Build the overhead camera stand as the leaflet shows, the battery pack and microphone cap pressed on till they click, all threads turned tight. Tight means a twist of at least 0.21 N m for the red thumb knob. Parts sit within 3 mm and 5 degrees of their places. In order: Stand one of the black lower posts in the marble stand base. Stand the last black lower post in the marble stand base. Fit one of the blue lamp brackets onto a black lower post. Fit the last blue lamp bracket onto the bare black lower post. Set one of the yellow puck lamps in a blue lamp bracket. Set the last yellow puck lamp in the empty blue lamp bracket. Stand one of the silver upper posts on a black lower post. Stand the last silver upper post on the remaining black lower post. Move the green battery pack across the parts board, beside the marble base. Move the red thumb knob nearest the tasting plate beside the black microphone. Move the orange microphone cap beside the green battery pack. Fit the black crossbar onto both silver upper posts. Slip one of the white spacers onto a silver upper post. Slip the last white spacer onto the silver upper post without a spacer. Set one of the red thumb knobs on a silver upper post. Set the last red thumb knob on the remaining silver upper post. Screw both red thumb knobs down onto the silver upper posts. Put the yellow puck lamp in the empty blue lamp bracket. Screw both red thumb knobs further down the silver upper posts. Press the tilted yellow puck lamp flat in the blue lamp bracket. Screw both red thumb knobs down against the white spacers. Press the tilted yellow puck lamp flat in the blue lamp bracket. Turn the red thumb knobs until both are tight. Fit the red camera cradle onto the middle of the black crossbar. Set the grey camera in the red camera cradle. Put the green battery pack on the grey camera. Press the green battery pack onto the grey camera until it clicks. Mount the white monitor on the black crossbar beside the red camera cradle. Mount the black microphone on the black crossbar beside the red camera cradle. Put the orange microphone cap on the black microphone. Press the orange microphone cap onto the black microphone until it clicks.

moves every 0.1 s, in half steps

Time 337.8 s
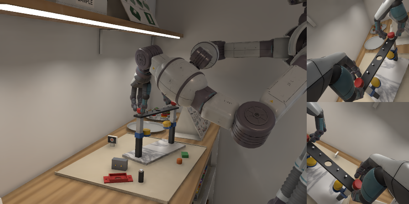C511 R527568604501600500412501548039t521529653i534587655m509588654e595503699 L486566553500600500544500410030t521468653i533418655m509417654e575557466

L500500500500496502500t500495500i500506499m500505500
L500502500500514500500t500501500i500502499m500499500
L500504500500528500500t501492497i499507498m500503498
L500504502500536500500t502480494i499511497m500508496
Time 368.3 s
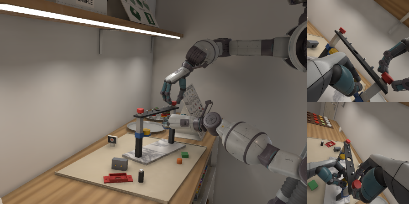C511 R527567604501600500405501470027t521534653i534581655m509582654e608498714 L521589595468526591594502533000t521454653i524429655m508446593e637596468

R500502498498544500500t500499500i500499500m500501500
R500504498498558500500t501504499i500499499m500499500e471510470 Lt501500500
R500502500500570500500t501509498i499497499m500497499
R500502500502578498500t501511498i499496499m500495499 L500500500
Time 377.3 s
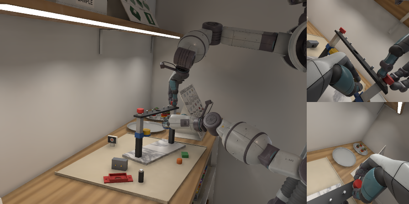C511 R527568604501600500497500600025t520535653i534580655m509581654e580480671 L521589595468526591594502533000t521454653i524429655m508446593e637596468

Rt500497500i500503500m500503500
Rt500493500i500507500m500506500
Rt501494500
Rt501497500
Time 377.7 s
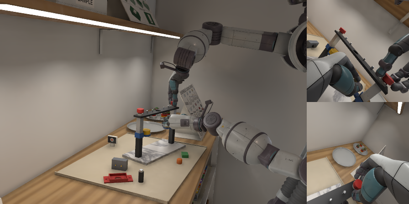C511 R527568604501600500497500600037t520529653i534586655m509586654e580480671 L521589594468526591594502533000t521454653i524429655m508446593e637596468

Ri500502500
Rm500501500
R500500500500498500500
R500500500500484500500 Lt500499500
R500500500500466500500
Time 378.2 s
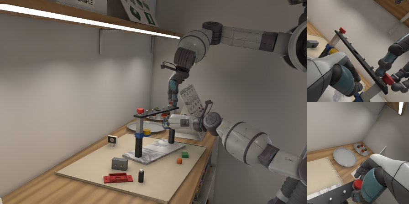C511 R527568604501600500493500600039t521528653i534588655m509588654e580479672 L521589594468526591594502533000t521454653i524429655m508446593e637596468

R500498502500436500500e518472534
R500496502500410502500
R502494500500398502500e542458569
R504494501498400502500t500501500i500498500m500498500 Lt500501500
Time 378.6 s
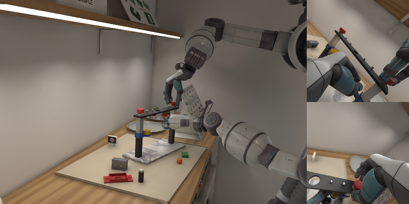C511 R527568604501600501439500579039t521528653i534588655m509588654e585473681 L521589594468526591594502533000t522453653i524429655m508446593e637596468

R502492500498422502500t500505500i500494500m500495500e543476565
R502496500498450500500t500508500e529488544
R498496498498488500500t500504500i500494500m500495500
R498500500498522500500t500503500i500495500m500495500
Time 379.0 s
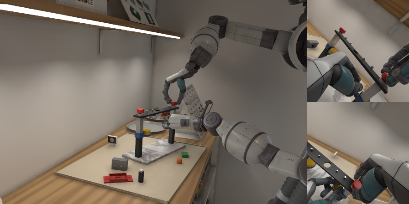C511 R527567604501600500414501551028t521534653i534582655m509583654e591469690 L521589595468526591594502533000t522454653i524429655m508446593e637596468

R498504498500548500500t500498500i500499500m500498500e474512463
R498504500500562500500t501503499i500499499m500500499
R498504498500572500500t501508499i499497499m500498499e465520445
R500504500502576500500t501511497i499495498m499496498
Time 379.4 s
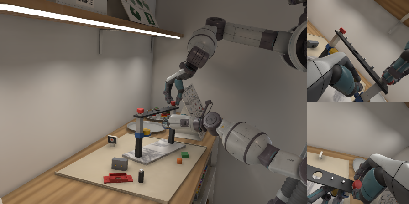C511 R527567604501600499442501581025t521535653i534579654m509581654e586473682 L521589594468526591594502533000t522455653i524429655m508446593e637596468

R500504500502574498500t501509498i499496499e469526446
R500506500502568498500t502510498i500495499m499494498
R500504500502556498500
R502506500500542498500t501507498i500497499m500496499
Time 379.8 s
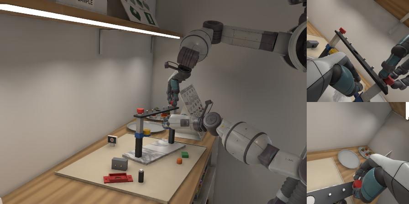C511 R527568604500600500487500599022t521536653i534577654m508580654e580479673 L521589594468526591594502533000t522455653i524429655m508446593e637596468

R500506500500524498500t500502500i499500500m500499500
Rt500499500i499501500m500501500
R500504500i500502500
Rt500499500i500502500m500502500
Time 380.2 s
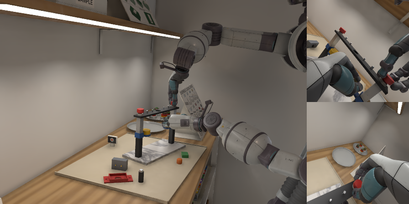C511 R527568604501600500497500600025t521535653i533579654m508581654e580481671 L521589594468526591594502533000t522455653i524429655m508446593e637596468

Rt500499500i500502500 Lt499499500
Rt500497500i500503500m500503500
Rt500496500i500505500m500504500
Rt500496500i500506500m500504500
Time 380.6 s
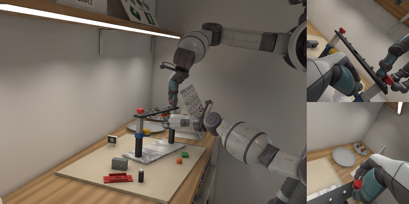C511 R527568604501600500497500600032t520532653i533584654m509585654e580481671 L521589595468526591594502533000t521454653i524429655m508446593e637596468

Rt501497500
Rt501498501m500502501
Ri500501501
Rt500499500
Lt500501500
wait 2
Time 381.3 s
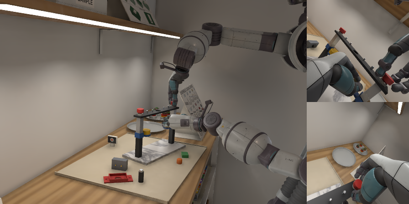C511 R527568604501600500497500600038t521529653i533587655m509588655e580481671 L521589594468526591594502533000t522454653i524429655m508446593e637596468

R500500500500486500500
R500498500500472502500e508480512
R500494500500466502500
R502490500500466500500t500501500i500497500m500498500
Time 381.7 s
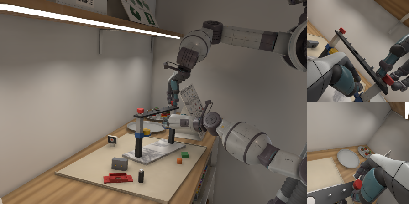C511 R527568604501600500481500598038t521529653i533587655m509588655e581478673 L521589594468526591594502533000t522455653i524429655m508446593e637596468

R502494500500466500500t500505500i500494500m500494500
R500496500500468500500t500508500i500494500m500491500
R500500500500478500500t500510500i500493499m500495499 Lt499499500
R500500500500494500500t500504500i500494499m500494499
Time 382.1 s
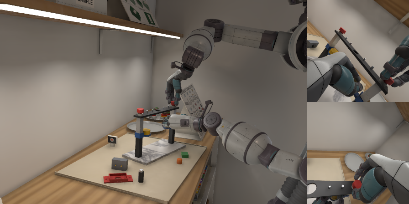C511 R527567604501600500460500592025t521535653i533580655m509581655e583475677 L521589595468526591594502533000t522455653i524429655m508446593e637596468

R498502500500514500500t500502499i500497499m500497499
R498504500500530500500t501512496i499494498m500493497e491508482
R500504500500536500500t502519494i499492497m500491496
R500504500500534500500t503521493i499491497m500490496
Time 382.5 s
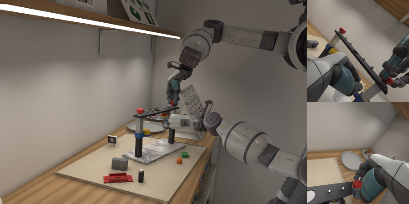C511 R527567604501600500476500597022t520536652i534578654m509579654e581477674 L521589594468526591594502533000t521454653i524429655m508446593e637596468

R500504500500532500500t503517495i499493498m500491497
R500504502500530500500t504519495i498492498m499490497
R500504502500528500500t505522494i498490498m499489496e491508484 Lt500501500
R500504500500524498500t505524492i498489497m499487495e491488480
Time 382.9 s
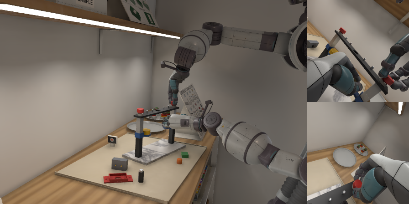C511 R527567604500600500498500600021t520537652i534577654m509579654e580480671 L521589595468526591594502533000t521454653i524429655m508446593e637596468

R500506500500522498500e492476476
R500506500500520500500
R500506502500512500500t505524492
R500506502
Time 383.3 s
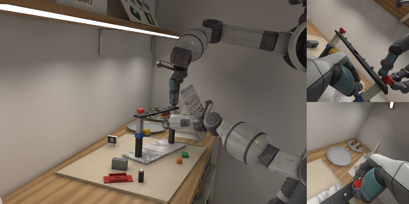C511 R527567604500600500511500599020t520537652i534577654m509579654e579477668 L521589594468526591594502533000t522454653i524429655m508446593e637596468

hold
hold
R500506500500484500500
R500508500500472500500t504518495i498492498m500491497
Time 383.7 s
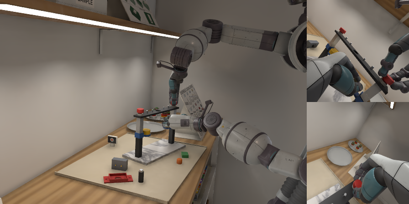C511 R527567604500600500507500600020t520537652i534577654m509579654e579477669 L521589594468526591594502533000t522454653i524429655m508446593e637596468

R500508502500478500500t501506499i499497499m500497499
Rt499500500i500499500m500501500
R500508500t499499500i501500500
Rm500501500
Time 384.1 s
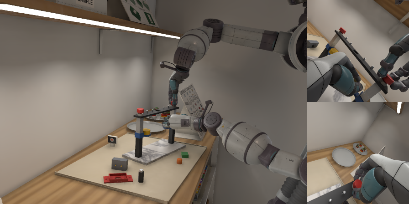C511 R527568604500600500498500600024t521535653i534579655m509580654e579476670 L521589594468526591594502533000t522454653i524429655m508446593e637596468

Rt499500500i500501500m500501500
Rt499498500i499503500m500503500
Rt500493500i499508499m500508500 Lt499499500
Rt501492500m500507500
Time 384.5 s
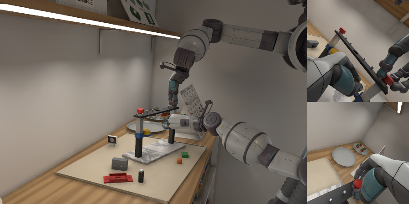C511 R527568604501600500498500600030t520532653i534583654m509584654e579476670 L521589594468526591594502533000t522454653i524429655m508446593e637596468

Rt501496500i500505500
R500500500500496500500
R500500500500486500500e504488501
R500500500500474500500 Lt500501500
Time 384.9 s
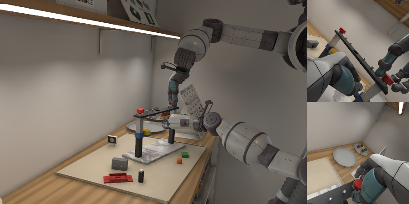C511 R527569604501600500493500600039t521528653i534588654m509588654e580475670 L521589594468526591594502533000t521454653i524429655m508446593e637596468

R500492500500466500500
R500492500500464500500i500499500m500499500
R500490500500464500500t501504500i500496500m500495500
R500498500500468500500t501508500i500492500m500492500
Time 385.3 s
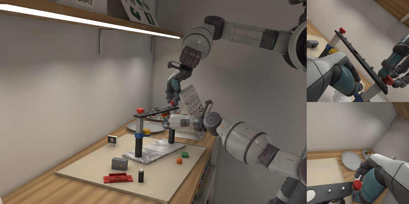C511 R527567604501600500468500595037t521529653i534586654m509586654e582471674 L521589594468526591594502533000t522455653i524429655m508446593e637596468

R500500500500480500500t501511500i500490500m500490500
R500500500500496500500t500501500i500499500m500499500e502492502
R500500500500514502500t501508498i499497499m500497498e496500491
R500504500500530500500t501517495i499494498m500493497 Lt500499500
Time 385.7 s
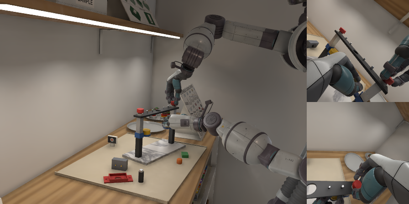C511 R527567604501600500464500593025t522535653i533580654m509581654e582470674 L521589595468526591594502533000t522455653i524429655m508446593e637596468

R500504500500536500500t502522493i499490497m500490496
R498504500500534500500
R500504502500532500500t504522494i498489497m499487496e491512482
R500506502500530498500t505523493i498488497m499486495
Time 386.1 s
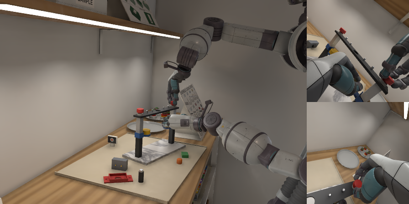C511 R527567604500600500488500599021t520538652i534578654m509580654e580474671 L521589594468526591594502533000t522454653i524429655m508446593e637596468

R500506500500526498500
R500506500500524500500t505524492m500488495 Lt500501500
R500506502500522500500
R500508502500520498500
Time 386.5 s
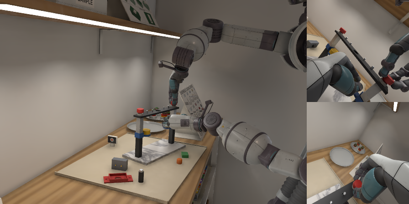C511 R527567604500600500505500600020t519537652i534577654m509580654e579476669 L521589594468526591594502533000t522454653i524429655m508446593e637596468

R500506500500514498500 Lt499500500
hold
Rt507524492m499487495
R500506502500500500500
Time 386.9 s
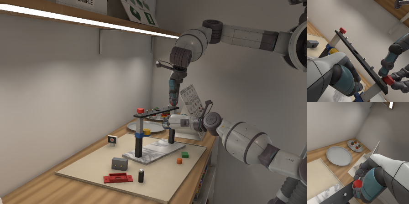C511 R527567604501600500511500599020t519538652i534577654m509580654e579477668 L521589594468526591594502533000t522454653i524429655m508446593e637596468

R500506502500498500500t507522494i498491497m499489496
R500508500500484500500t507518495i498493498m499491497
R500510500500472500500t505513497i499495498m500494498e504486509
R502508502500478500500t501504499i500498499m500498499
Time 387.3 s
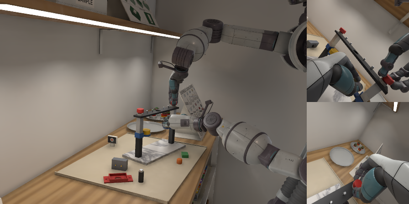C511 R527568604501600500501500600021t522538652i534578654m508579654e579476669 L521589594468526591594502533000t522454653i524429655m508446593e637596468

Rt498500500i500499500m501501500
Rt497500499i500500501
R498504500t498500499i500501500m500502500
Rt499499500
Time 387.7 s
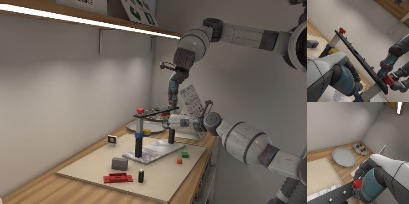C511 R527568604501600500497500600024t520536652i534579654m509581654e579475669 L521589594468526591594502533000t522454653i524429655m508446593e637596468

Rt499497500i500503499m500504500
Rt500493500i500508500m500508500
Rt501494501m500506501
Ri499505501
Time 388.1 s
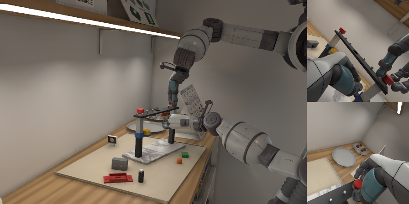C511 R527568604501600500497500600036t520530652i534586654m509588654e579475669 L521589594468526591594502533000t521454653i524429655m508446593e637596468

R500500500500498500500
R500500500500484500500
R500500500500466500500
R500498500500434500500e520472536
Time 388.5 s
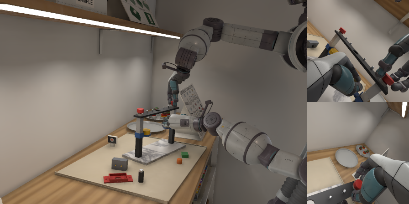C511 R527568604501600500485500599039t521528653i533587655m509588654e580474671 L521589594468526591594502533000t521454653i524429655m508446593e637596468

R500496500498404502500e534460557
R502496502498390502500
R504494503498388502500e553468587
R504498503498388502500
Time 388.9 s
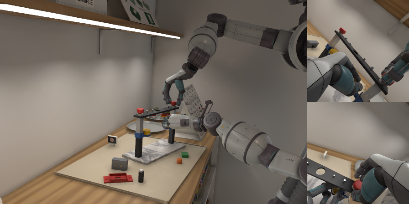C511 R527568604501600501422501563039t521528653i533587655m509588654e589467684 L521589594468526591594502533000t521454653i524429655m508446593e637596468

R500494500498388502500t501503500i500498500m500498500e566484595
R500494502498392502500t501506500i500495500m500495500
R500494502498396502500i500495500e560488572
R502500502496418501500t500504500i500495500m500495500
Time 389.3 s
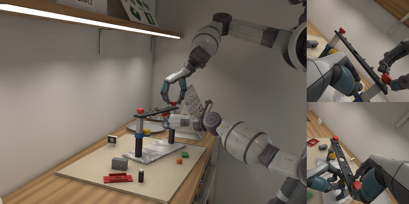C511 R527567604501600502401501489030t522533653i533583655m509584654e601464701 L521589595468526591594502533000t521454653i524429655m508446593e637596468

R498498500496446501500t500498500i500495500m500495500
R498500500496480499500i500496500m500495500
R498500500496512499500t500503499i500499499m500500499e498502498
R500502500498538500500t500510498i500498499m500498499 Lt500501500
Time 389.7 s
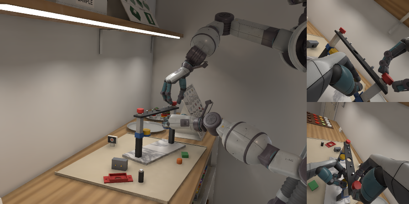C511 R527567604501600500404501470026t522532653i533578654m509579654e604463704 L521589595468526591594502533000t521454653i524429655m508446593e637596468

R500502498500554500500t501514497i500496498m500497498
R500504498500566498500m500496499e466510463
R498502498500574498500
R498502498502584500500t504510498m500495498e451504436
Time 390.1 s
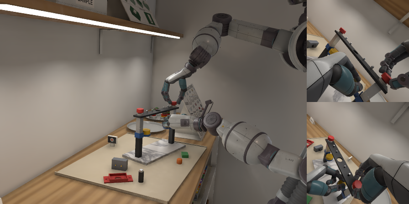C511 R527567604501600499401501515022t519536652i534577653m509580654e598465698 L521589595468526591594502533000t522454653i524429655m508446593e637596468

R498504500502590500500i499497500e446506425
R500504500502592498500
R500504500502592498500e448518419
R500506500504588499500
